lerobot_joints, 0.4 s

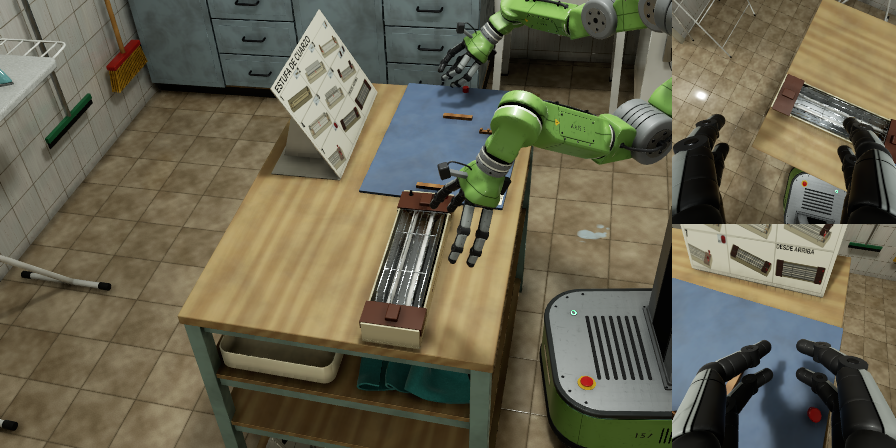R joints 50 -28 79 29 64 -72 35, 497 -450 93, 71 12 -70, 16 -99 0, 27, tips 18 -21 146, 18 22 147, -18 22 146, -18 -21 147. L joints 30 -27 83 66 49 -120 116, 504 399 274, 43 8 -90, 21 -98 1, 126, tips 18 74 147, 18 -74 147, -18 -74 147, -18 74 147. Torso joints 777. Base. Camera 527 1486 1246, 13 -75 -65, -99 -9 -10
{"right_j1.pos": 49.7, "right_j2.pos": -28.0, "right_j3.pos": 79.3, "right_j4.pos": 28.9, "right_j5.pos": 64.5, "right_j6.pos": -71.9, "right_j7.pos": 34.9, "right_grip.pos": 22, "right_thumb_x.pos": 18.4, "right_thumb_y.pos": -21.3, "right_thumb_z.pos": 146.3, "right_index_x.pos": 18.4, "right_index_y.pos": 21.8, "right_index_z.pos": 147.0, "right_middle_x.pos": -18.4, "right_middle_y.pos": 21.7, "right_middle_z.pos": 146.3, "right_ring_x.pos": -18.4, "right_ring_y.pos": -21.4, "right_ring_z.pos": 146.5, "left_j1.pos": 30.0, "left_j2.pos": -26.6, "left_j3.pos": 82.9, "left_j4.pos": 65.6, "left_j5.pos": 49.3, "left_j6.pos": -119.7, "left_j7.pos": 116.2, "left_grip.pos": 100, "left_thumb_x.pos": 18.4, "left_thumb_y.pos": 74.0, "left_thumb_z.pos": 146.6, "left_index_x.pos": 18.4, "left_index_y.pos": -74.1, "left_index_z.pos": 146.5, "left_middle_x.pos": -18.4, "left_middle_y.pos": -74.1, "left_middle_z.pos": 146.5, "left_ring_x.pos": -18.4, "left_ring_y.pos": 74.1, "left_ring_z.pos": 146.5, "t1.pos": 777.1, "forward.pos": 0.0, "left.pos": 0.0, "turn_left.pos": 0.0}

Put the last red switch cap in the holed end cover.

{"right_j1.pos": 59.1, "right_j2.pos": -23.9, "right_j3.pos": 74.5, "right_j4.pos": 26.9, "right_j5.pos": 68.3, "right_j6.pos": -73.8, "right_j7.pos": 29.6, "right_grip.pos": 21, "right_thumb_x.pos": 18.4, "right_thumb_y.pos": -21.3, "right_thumb_z.pos": 146.3, "right_index_x.pos": 18.4, "right_index_y.pos": 22.4, "right_index_z.pos": 147.1, "right_middle_x.pos": -18.4, "right_middle_y.pos": 22.4, "right_middle_z.pos": 146.2, "right_ring_x.pos": -18.4, "right_ring_y.pos": -21.7, "right_ring_z.pos": 146.5, "left_j1.pos": 30.0, "left_j2.pos": -26.5, "left_j3.pos": 82.9, "left_j4.pos": 65.5, "left_j5.pos": 49.2, "left_j6.pos": -119.7, "left_j7.pos": 116.1, "left_grip.pos": 100, "left_thumb_x.pos": 18.4, "left_thumb_y.pos": 74.0, "left_thumb_z.pos": 146.6, "left_index_x.pos": 18.4, "left_index_y.pos": -74.1, "left_index_z.pos": 146.5, "left_middle_x.pos": -18.4, "left_middle_y.pos": -74.1, "left_middle_z.pos": 146.5, "left_ring_x.pos": -18.4, "left_ring_y.pos": 74.1, "left_ring_z.pos": 146.5, "t1.pos": 777.1, "forward.pos": 0.0, "left.pos": -0.1, "turn_left.pos": 0.0}
